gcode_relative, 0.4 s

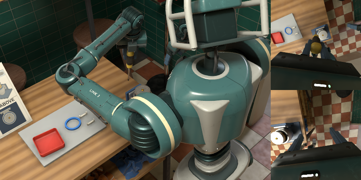R 447 -298 194, 28 3 -96, 8 -100 0, 90. L 440 -40 348, 24 -8 -97, -55 -83 -7, 29. Base. Camera -403 612 1172, 57 -45 -69, -66 -75 -5

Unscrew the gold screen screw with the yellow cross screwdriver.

T2 G91 G1 X-1.7 Y-43.1 Z-6.5 A3.7 B10.9 C-4.5 S0.0
